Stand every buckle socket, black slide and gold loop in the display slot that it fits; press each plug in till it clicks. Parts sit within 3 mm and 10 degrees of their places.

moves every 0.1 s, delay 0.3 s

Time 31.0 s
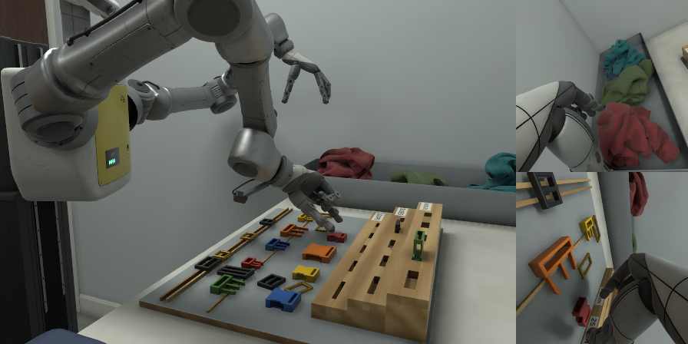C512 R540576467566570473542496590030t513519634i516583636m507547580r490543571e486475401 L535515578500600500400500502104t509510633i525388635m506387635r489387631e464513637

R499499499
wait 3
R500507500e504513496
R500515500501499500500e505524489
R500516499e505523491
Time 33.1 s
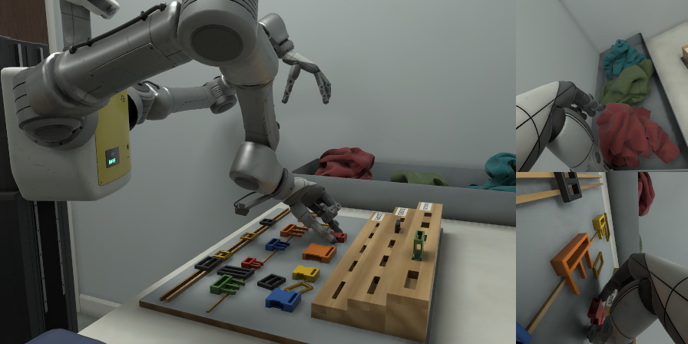C512 R541582467566571474542495591023t514523634i516576636m507547580r490543571e488483397 L536515578500600500400500502104t509510633i525388635m506387635r489387631e464513637

Rt501507500i500494500
Rt501506499i501495499
R499500500t501513496i501488496m500500498r500501498
Rt502521494i503482493m500500496r500500497
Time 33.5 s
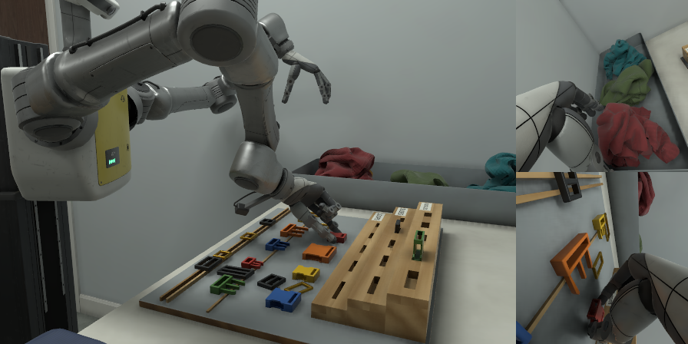C512 R541582467566571474542495591016t514526635i517569636m507547580r490543571e488483397 L536515578500600500400500502104t509510633i525388635m506387635r489387631e464513637

Rt502523493i503481493r500500497
R499497500t502524493m500500497r500500497
R502484500500501501500t502523494m500500497r500500497
R506471499501505502500t501519495i502485495m500500497r500500497
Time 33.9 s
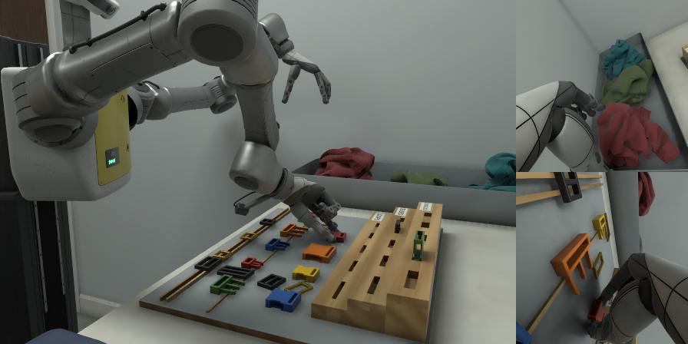C512 R540582467566571474542495591013t515527634i517566635m507547578r489544569e488483398 L536515578500600500400500502104t509510633i525388635m506387635r489387631e464513637

R511467499505519508500t501516496i502486496m500500497r500500497
R516470500510533514500t501510498i501492498m500500497r500501497
R520472501514540515500t501511497i502490497m500500497r500501497
R522474500516541514500t501513497i502488496m500500497r500501497
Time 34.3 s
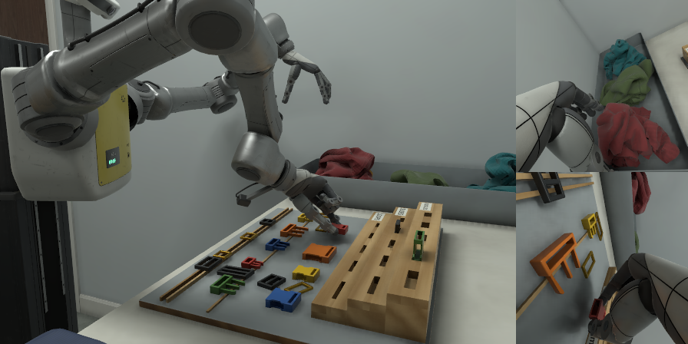C512 R542576467564572472544496590012t515529634i517566635m507548574r490544566e486477398 L536515578500600500400500502104t509510633i525388635m506387635r489387631e464513637

R523477497517541511500t501516496i502486495m500500497
R524479496518540508500t501518495i502484494m500501497r499501499
R525481495520540505500t502520495i503482494r499502499e507507509
R525483494521541502500t502522494i503481493
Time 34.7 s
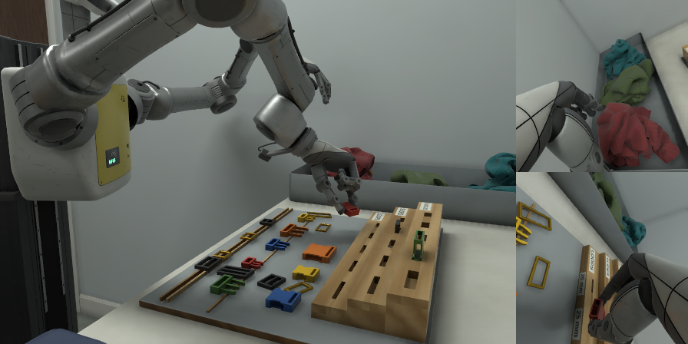C512 R549565467529588462584496554013t515528634i517566636m507548570r490545562e486469407 L536515578500600500400500502104t509510633i525388635m506387635r489387631e464513637

R525485494520541498500t502522494
R525488494520540496500t502521494
R524490494519540492500t501521494
R523492494517541489500t501521494
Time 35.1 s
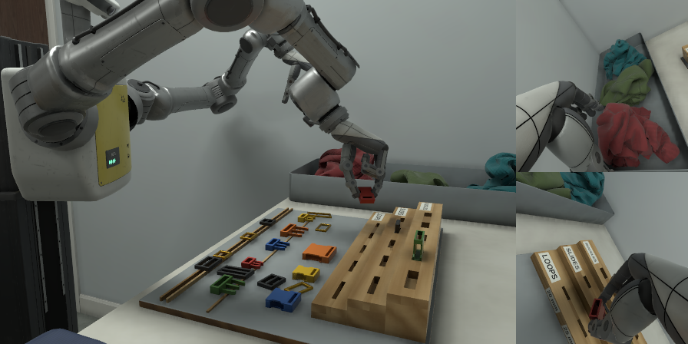C512 R558558466502598481600498496012t515529634i517566635m507549568r489547560e489470411 L536515578500600500400500502104t509510633i525388635m506387635r489387631e464513637

R521495495515541487500t501521494
R520498497514541485500t501521494
R518500498511541482500t501521494e512508531
R516503498508542480500t501521494
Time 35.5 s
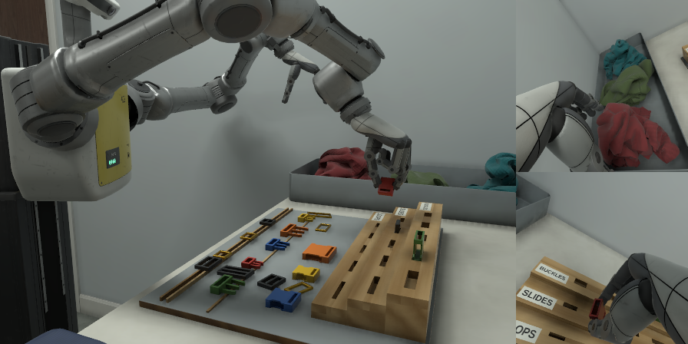C512 R569554465507599507580499439012t515529634i517566635m507549568r489547560e491474414 L536515578500600500400500502104t509510633i525388635m506387635r489387631e464513637

R514505500505541479500t501521494
R513509501502541479500t501521494
R511512502499542479500t501521494
R509515503497540480500t501521494
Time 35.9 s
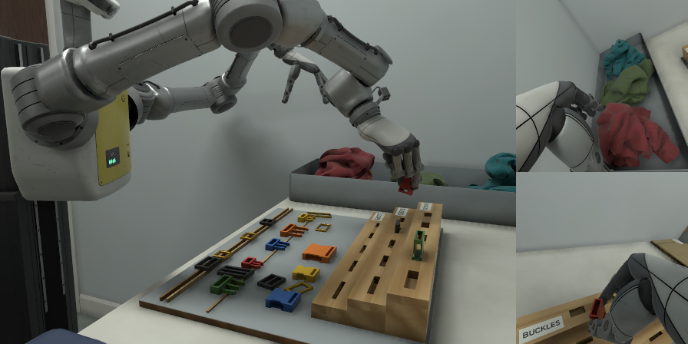C512 R579554465537592512530500405012t515529634i517566635m507549568r489547560e496477426 L536515578500600500400500502104t509510633i525388635m506387635r489387631e464513637

R505517503496530484500t501521494
R502517502496518490500t501521494
R500511499498508495500t501521494
Rt501518495i503483494
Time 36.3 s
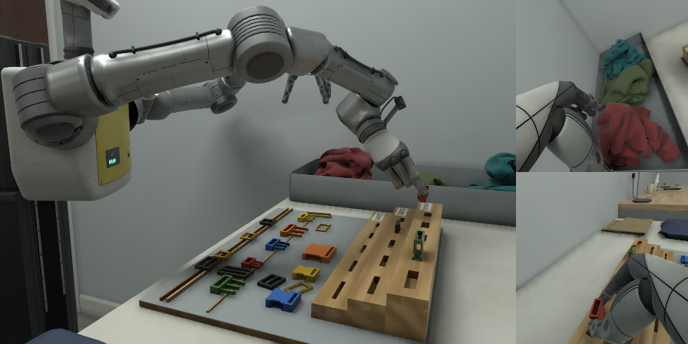C512 R585558465561577482471501404012t515529634i517566635m507549568r489547560e501490448 L536515578500600500400500502104t509510633i525388635m506387635r489387631e464513637

Rt500512497i502489497
Rt500510498i502491498
Rt499510498
R501499499500500501500t499510498i501490497
